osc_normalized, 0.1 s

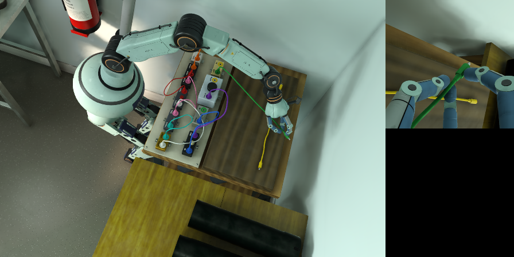R 698 -56 912, 50 -35 -79, -18 -94 30, 16, tips 0 -9 146, 27 16 146, -6 5 145. Base. Camera 441 -784 2196, -7 43 -90, 95 31 8

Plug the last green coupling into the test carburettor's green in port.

[-0.008, 0.007, 0.000, 0.000, 0.000, 0.000, 0.78, 0.000, 0.000, 0.000, -0.010, -0.005, 0.000, 0.000, 0.000, 0.000, 0.000, 0.000, 0.000]
